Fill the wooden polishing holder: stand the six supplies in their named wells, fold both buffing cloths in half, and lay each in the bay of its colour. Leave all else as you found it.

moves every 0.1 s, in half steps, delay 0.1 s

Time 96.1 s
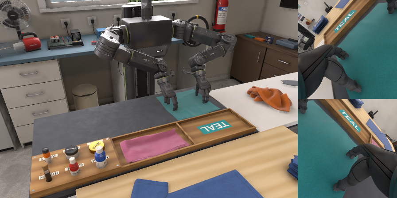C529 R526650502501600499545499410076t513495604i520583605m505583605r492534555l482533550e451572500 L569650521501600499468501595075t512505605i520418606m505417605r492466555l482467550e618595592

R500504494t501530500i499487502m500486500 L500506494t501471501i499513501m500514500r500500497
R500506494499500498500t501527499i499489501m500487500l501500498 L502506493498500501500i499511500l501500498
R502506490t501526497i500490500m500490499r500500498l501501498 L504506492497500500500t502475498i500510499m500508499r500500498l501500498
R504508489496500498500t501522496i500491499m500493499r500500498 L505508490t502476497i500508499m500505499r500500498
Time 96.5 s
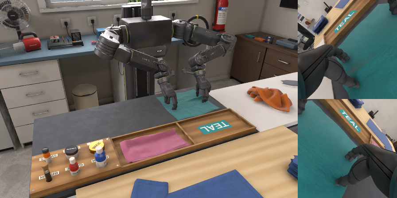C529 R526650502501600499545499411050t513509606i519573607m505570605r492533552l482533547e451572500 L569650520500600500468501595052t512495606i519430607m505430605r492466553l483467547e618595592

R504508489t502523495i500491498m500493498r500500498l500500498 L505508488496500498500t502476496i500507499m500506499r500500498l500500498
R504508489496500498500i500490498m500491499r500500498l500500498 L505508488t502475495i500507499m500507499r500500498l500500498
R504506492t501510497i500491498m500492499 L505508488495500497500t502480496i500505499m500505499r500500498
R500504494t500498501i500496500m500498501r500501500l500500501 L505508490t501504499i501492500m500494501r500500504l500500503
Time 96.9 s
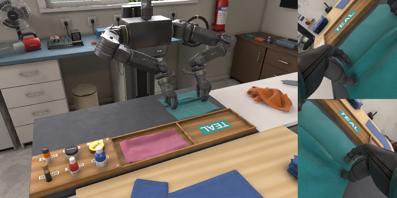C529 R527650500502600497545497411019t514531601i520563605m505560603r492533550l482534545e451573500 L569650519501600499468501595034t512485605i519440605m505438604r492466550l482467545e618595591

R500504497t499489502i500499500m500503501r500500503l500500502 L504508492t501504500i501494501m500496502
R500504497499500498500t499481503i500505501m500509502l500499503 L502508493496500498500t501506500i501494500m500495501
R500504494t499487502i500502500m500503501r500499503 L502506496t501501500i500501500m500499500r500500502l500500503
R500504494t499484503i500505501m500503501r500500502 L502506496t501494500i500503500m500502500r500500501l500500501
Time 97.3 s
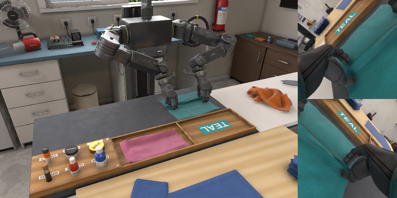C529 R527650499502600496545496411025t514525602i520561605m505563605r492533552l482533547e451573500 L570650517502600497468503595042t512488604i520434605m505433605r492466554l482467548e618595591

R500504497498500501500i501501501m500498501r500500502l500500501 L503506495497500500500t501497500i500502500r500500501l500500501
R500504497t498486502i500499500m500499500l500500501 L502508493t501495500m500501500
R500506497t498492502i500497500m500497500r500501502l500500502 L504508492496500498500t501486499i500505499m500504499r500499499l500500499
R500506494t499498501e506498500 Lt501498500i500504500m500505500r500500501l500500501
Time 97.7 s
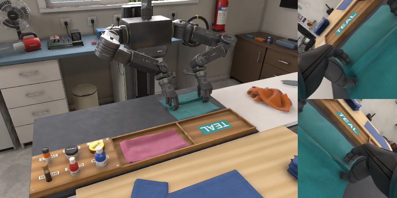C529 R528650498502600495545495411029t514521604i520563606m505563605r492533554l482533549e452573500 L570650516501600497468503595043t512491604i520436605m505435605r492466555l482467550e618595591

R500506494t500505499i500496499m500496499r500501499l501500500 L504508492t501491500i500502500m500503500r499500500l501500500
R500508494499500498500t499500501i500496500m500496500r499500500l500500501 L504508492t501498500i500501500r500500501l500500501
R502508493t500505499i500496499m500497499r500500499l500500499 L505508490i500504500m500504500
R501506492t499498500i500499500m500499500r500500501l500500501 L505508490t501498500
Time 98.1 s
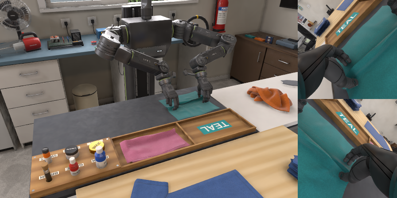C529 R528650498502600495545495411026t513520604i520559605m505558605r492534555l482533550e452572500 L570650516502600496468504595042t511494604i520440605m505439605r492466555l482467550e618596590

R501508492497500500500i500496500m500496500 L504506492496500498500i500504500m500504500
R502506490r500500501 L504506492t501497500i500504500m500505500
R501506492496500498500t499500500i500496500m500496500 L504506492493500498500i500504500
R501506492t499500500i500496500m500496500 L504506492t501496500i500504500m500505500
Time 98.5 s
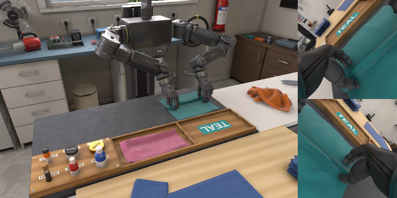C529 R529650497503600495545494411027t513516604i520555605m505555605r492534556l482533550e452572500 L571650515502600496468505595041t512498604i520445605m505445605r492466556l482467550e618596590

R501506492i500496500m500496500 L504506492t500497500i500504500m500505500
R502506490t499501500i500496500m500496500 L502506490t500497500i500505500m500505500
R502506490i500495500m500496500 L502506490t500497500i500505500m500505500
R502506490i500495500m500496500 L504506489t500497500i500505500m500505500
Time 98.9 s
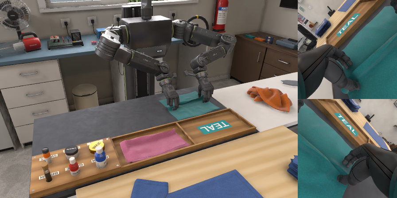C529 R529649496503600494545493411026t513511604i520550605m505550605r492534556l482533550e452572500 L571650514502600494468506595038t512502604i520450605m505451605r492466556l482467550e618596590

R501506492t499504500i500495500m500496500 Lt501498500i500505500m500505500
Rt499504500i500495500m500496500 L504504492i500505500m500505500
R499504496i500495500m500495500 Lt500498501i500505500m500505500
R499504496i500495499m500495500 Li500505499m500505500
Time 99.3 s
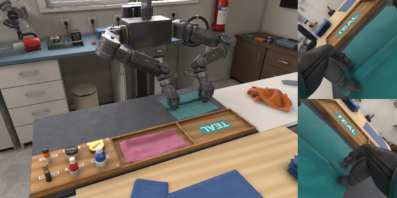C529 R530649495503600494545493411024t513508604i520545606m505545605r492534556l482533550e452572500 L571650513502600494468506595036t512504604i520456606m505456605r492466556l482467550e617596590

Ri500495499m500495500 L500502497t500497501i500506499m500505500
Ri500496499m500495500 Lt500489502i499503499m500502499r500500499
Rt500512500i499499500m500498499l500500499 Lt501478502i497505498m500505496r500500497l501500498
Rt500523497i497494498m499494496r500500498l500500498 Lt502467499i496509495m499509493
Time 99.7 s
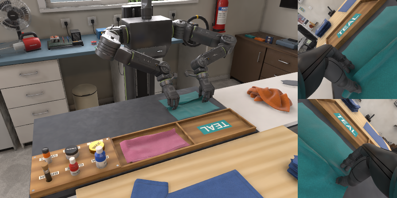C529 R530649495503600494545493411020t513507605i520539605m505539605r492534556l482533550e452572500 L572650512502600494468507595031t512506604i520462604m505461605r492466555l482467550e617596590

Rt501533493i496490496m499490494 Lt502468499
Rt502531491i496489494m499490494r500500497l501500498 Lm499504497r500500498l501500498
Rt502522492i497491495m499491495l501501498 Lt502473493i499501499m499504499r500500498
Rt502524492m499491495r500500498 Lt501486498i502495503m501495505r500500502l500500501
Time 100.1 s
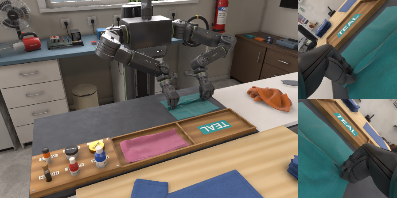C529 R530650494503600494545493411000t513523603i519535603m504535603r492534553l482533548e452572500 L571649512502600494469507595000t513483605i516471600m504469599r492466552l483467548e617596590

Rt503530487i495488493m498488492r500500498l500500498 Lt502476493i500499500m500500502r500500501l500500501
Rt503532486i494487492r500500498l500500498 Lt503466486i497506496m499506496r500499499l500499499
Rm498487491r500500498 Lt504464483i495509494m498510493r500500498l500500498
Rr500500498l500500498 Lr500500498l500500498
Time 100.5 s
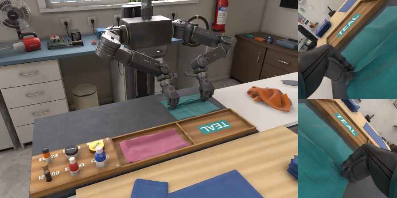C529 R530650494503600494545493411000t513524603i519536603m505535603r492534551l482533546e452572500 L572650512502600493468507595000t513477604i518467602m504469601r492466552l482467547e617596590

Rt504533485r500500498 Li495510494r500500498l500500498
Rr500500498l500501498 Lt503465483r500500498
Lr499500498l500499498
Ri494487492r499501499 Lt503464483r499500498
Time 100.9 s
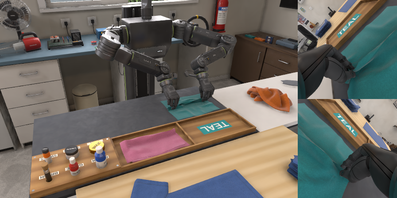C529 R529650494503600494545493411000t514525604i519536603m505535604r492534548l482534543e452572500 L572650512502600493469507595000t514476604i518466603m504470601r492466549l482466545e617596590

Rl500501499 Lr500499498l500499498
hold
Rr500501499 Lr500499499l500499499
Lr500499499
Rr500501499
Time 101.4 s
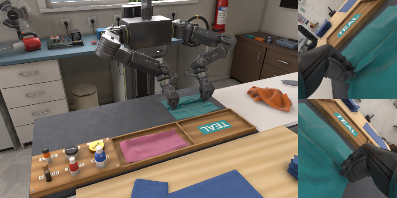C529 R529650494503600494545493411000t514525604i519537604m505534604r492536547l482535542e452572500 L572650512502600493469507595000t514476604i518466603m504469601r492464547l482465543e617596590

hold
R500502500
R500500500
L500500500
hold
hold
hold
R498500501
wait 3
R498494501t503531485i494487492m498488491 L498494501t503466484
R498488501t502529487i495488493m498489492 L498488501t503468485i495510494m499506495
R498474501t502527489i495488494m498490493 L498474501t502469487i496509495m499506496
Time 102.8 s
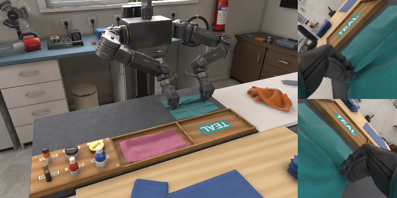C529 R530649494503600494545493411000t514525604i519537604m505535604r492536547l482535542e452572500 L572649512503600493468507595000t514476604i519465603m504469601r492464547l482465543e618596590

R498462501t502526489i495489494e494472502 L498460501t502470487m499505496
R498448501m498491493e490462503 L498446501t502471488i496508495
R498440501t501525490m498491494e488460505 L498440501t502472488
R498446501i495490495e491466505 L498446501t502472489m499505497e503468495
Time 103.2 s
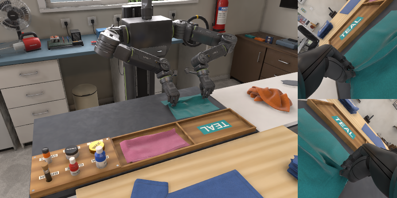C529 R530643494504600493545493411000t514525604i519537604m505535604r492536547l482535542e451567501 L572643512502600493468507595000t514475604i519465603m504469601r492464547l482465543e618592590

R498458501m498491494 L498458501i496509495e502468493
R498476501i495490495 L498474501t501473489
Rt501524490i495491495 Lm499505497
Lt501474489
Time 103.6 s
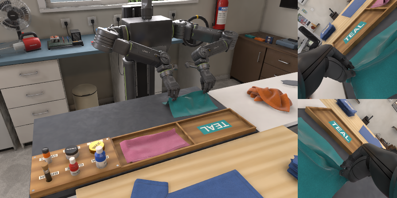C529 R530636494503600493545493411000t514525604i520536603m505535604r492536547l482535542e450563501 L572636512503600493468507595000t514475605i519464603m504469602r492464547l482465543e619588589

R498498501
Rt501524491
hold
R499492498t501522492i496492496m498492495 L499492498t501476491i497508496m499504498
R502478493t501520493m499493495 L502478493t501477491m499503498e499478493
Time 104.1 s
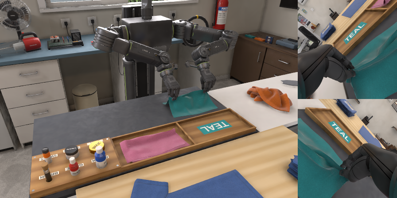C529 R530636494503600494545493411000t514526604i520537604m505535604r492536547l482535542e450563501 L572636512503600493468507595000t514475605i519464603m504469602r492464547l482465543e619588589

R507452484496502498500t500519493i496492496 L506452482496500498500t501478492i497507496e501454489
R511420473495502497500 L511420470495502497500t500479492m500502498e500430484
R516394460492502496500t500518494i496493497m499494496e489470509 L516394457492502496500i497507497e497428484
R521378451492502496500e493442516 L522378445492504496500t500480493i496506498e493434482
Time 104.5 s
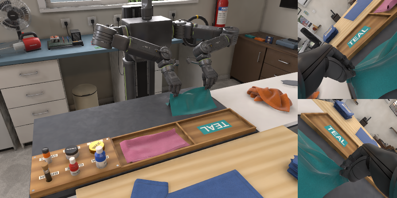C529 R532625490504599491544490411000t514525604i520537604m505535604r492536547l482535542e448558502 L574625507504599491469510595000t515474605i520464603m504469601r492464547l482465543e619579588

R527392433488504495500e504450515 L527390427489502496500t500481493e488454476
R537418411482502491500t500517494i497494497e518466511 L536416406483502496500m500502499e484474466
R543450390478502490500e527498501 L543450387476500494500i500508496e479492457
R547476376477500488500e536522493 L549476375475500492500e476514450
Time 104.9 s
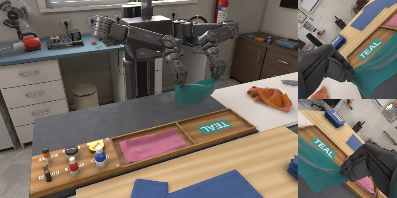C529 R537610476508598483542481411000t514525604i516537603m505535603r492536547l482535542e450552504 L579610493506598483471518594000t515474604i515463604m504469601r492464547l482465543e617573583

R549492369477500488500m499495497e545534491 L550492371474500491500
R551500368474500488500e550542491 L552500369474500491500
R551502368474500488500e560548494 L552502369471500491500
R551504368473500486500e567554496 L552504369471500491500
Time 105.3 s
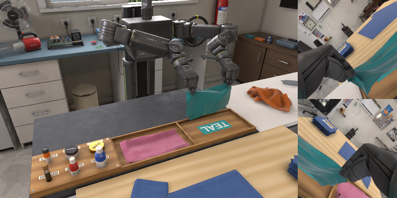C529 R546609454514595471540468414000t514525604i515537603m505534603r492536547l482535542e458558503 L588609470510595469472532590000t515474604i515463603m504469601r492464547l482465543e611576573

R549506372474500488500e574560500 L549506372471500491500
R546508377474500488500e580566505 L548506378474500491500
R537518401478500490500e576564509 L538514400477500491500
R524534435484500493500 L525524434
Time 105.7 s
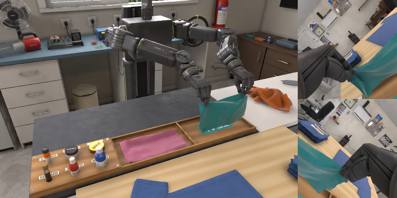C529 R555610433519589459538454419000t514525604i515537603m505534603r492536547l482535542e470567504 L597610449514589457473546585000t515474604i515463603m504469601r492464547l482465543e603580562

R511548470 L511536470489500496500
R502558496 L500546497
R495560512 L495552512
R491556521499500498500 L491556521
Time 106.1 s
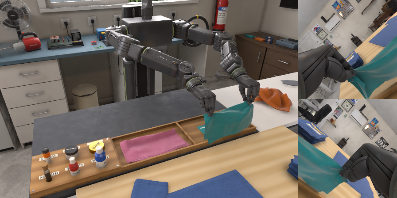C529 R556618429521587455537451421000t514525604i515537603m505534603r492536547l482535542e474574504 L598616445515587453474550583000t515474604i515463603m504469601r492464547l482465543e600585560

R488552529499500498500 L488558529
R483548538 L484560540
R480548548e472514492 L479558549
R477546553e472510492 L477558556
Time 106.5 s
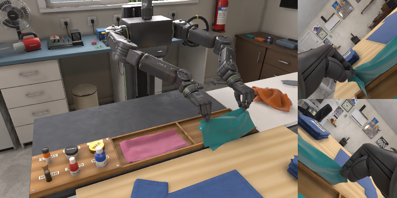C529 R554627434521587455537450422000t514525604i515537603m505534603r491536547l482535542e469578502 L596626451515587452474550583000t515474604i515463603m504469601r492464547l482465543e603591564

R477546556 L475554558
R475544558 L475552558e520530536
R475544558 L477548556e517526533
R477544556499500498500 L477544556e517524535
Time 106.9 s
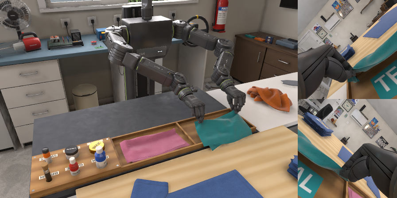C529 R550635443521586454537450422000t514525604i515537603m505534603r491536547l482535542e464580501 L592635460515586452474550582000t515474604i515463603m504469601r492464547l482465543e607597571

R477542556 L477542556499500498500e514524532
R478542555 L478540558e513526534
R480540554 L477536553497500500500
R481534545 L480532548
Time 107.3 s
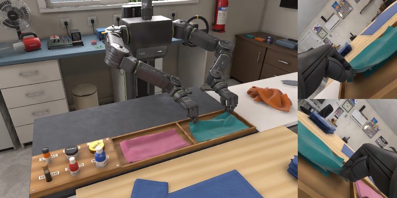C529 R547642452522586454536449422000t514525604i515537603m505534603r491536547l482535542e461583501 L589642469516586451474551582000t515474604i515463603m504469601r492464547l482465543e610601577

R486524536 L484522534
L491512521
hold
hold
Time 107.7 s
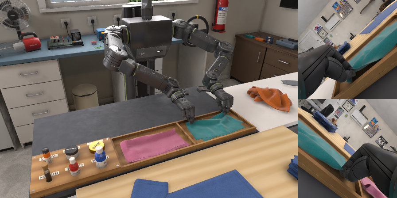C529 R545645457522586454536449422000t514525604i515537603m505534603r491536547l482535542e459585501 L587645474516586451474552582000t515474604i515463603m504469601r492464547l482465543e610603580

hold
Lt500482494m500501500
Rt500511497i503499500m500503500r500500501l500500501 L498496501t499488496i503502499m501494502r500500501l500500501
Rt499500499i504509502m501517502r500499505l501499503 Lt498500499i504491502m501480504r500501505l500501503
Rt499493500i503522502m501524502l501498506 Lt498508500i503478502m501470505l501503505
Rt499490501i502524501m500520501r500499507l500499504 Lt497511501i502477501m500474503l501502505
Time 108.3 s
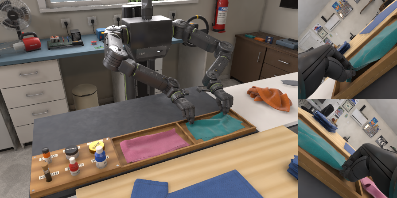C529 R545645457522586454536449422003t513527603i518540605m505543604r492535550l482535544e459585501 L587645474516586451474551582002t514472604i518458605m505458604r492465550l482466545e610603580

R498496501i501518500m500515500 L498496501t499510501i501483500r500502503
R497486505i501509499m500507500r500499503l500500501 L498488504502500499500t500504500r500501503l500500502
R496474508501500502500t500499500l500500501 L496476508503500500500m500499500
R493462511503500503500 L495462512504500502500l500500501
